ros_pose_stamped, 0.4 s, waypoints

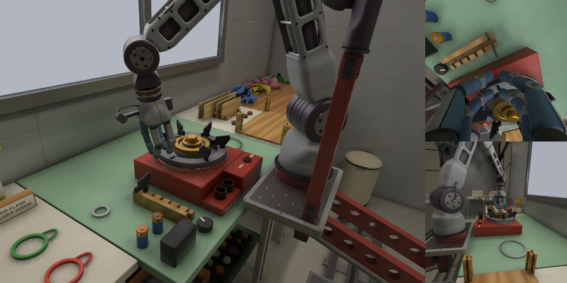R 623 283 139, -6 -17 -98, 91 -40 1, 9, tips 19 -12 147, 18 13 146, -18 12 147, -18 -12 147. Base. Camera 182 788 486, 44 -79 -43, -85 -52 6
pose: {position: {x: 0.6234, y: 0.2835, z: 0.1388}, orientation: {x: 0.835, y: 0.543, z: -0.071, w: 0.053}}
gripper: {position: 0.0089}
thumb: {thumb_x: 0.0186, thumb_y: -0.0121, thumb_z: 0.1466}
index: {index_x: 0.0184, index_y: 0.0128, index_z: 0.1462}
middle: {middle_x: -0.0184, middle_y: 0.0122, middle_z: 0.1469}
ring: {ring_x: -0.0184, ring_y: -0.0124, ring_z: 0.1465}
base: {forward: 0.0000, left: 0.0000, turn_left: 0.000}

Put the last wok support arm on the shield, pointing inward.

pose: {position: {x: 0.6378, y: 0.2957, z: 0.1104}, orientation: {x: 0.698, y: 0.711, z: -0.058, w: 0.064}}
gripper: {position: 0.0087}
thumb: {thumb_x: 0.0186, thumb_y: -0.0117, thumb_z: 0.1463}
index: {index_x: 0.0184, index_y: 0.0128, index_z: 0.1467}
middle: {middle_x: -0.0184, middle_y: 0.0117, middle_z: 0.1468}
ring: {ring_x: -0.0184, ring_y: -0.0112, ring_z: 0.1465}
base: {forward: 0.0000, left: 0.0005, turn_left: 0.000}
